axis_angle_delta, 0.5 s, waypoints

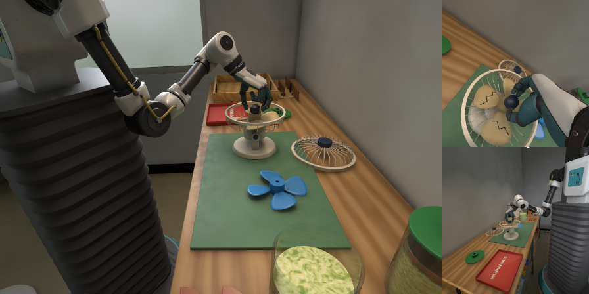R 439 -360 178, 1 1 -100, 52 -85 0, 40, tips 15 19 124, 24 75 126, 6 75 125, -10 40 66, -22 39 59. Base. Camera -258 -802 490, 66 57 -49, 63 -77 -5

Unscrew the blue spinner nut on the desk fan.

position: 0.1 0.1 -0.1; rotation: -0.01 0.04 -1.00 27.7; gripper: 4.1; thumb: 0.0 0.0 0.0; index: 0.0 0.0 0.0; middle: 0.0 0.0 0.0; ring: 0.0 0.0 -0.1; little: 0.0 0.0 0.0
base: 0.0 0.0 0.0
